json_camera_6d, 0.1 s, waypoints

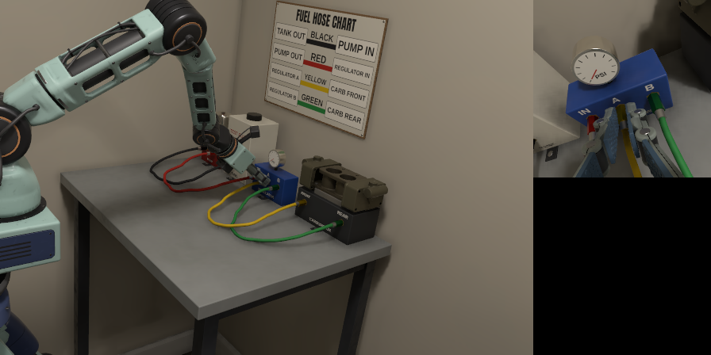R -15 1 1499, 47 43 77, 59 49 -64, 13. Base. Camera 580, 12 -93 -34
{"arm": {"position": [-0.015, 0.001, 1.499], "rotation": [0.655, -0.756, 0.021, 0.589, 0.493, -0.640], "gripper": 0.013}, "base": [0.000, 0.000, 0.000]}

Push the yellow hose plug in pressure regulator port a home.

{"arm": {"position": [-0.006, -0.001, 1.503], "rotation": [0.715, -0.696, -0.066, 0.550, 0.617, -0.563], "gripper": 0.000}, "base": [0.000, 0.000, 0.000]}
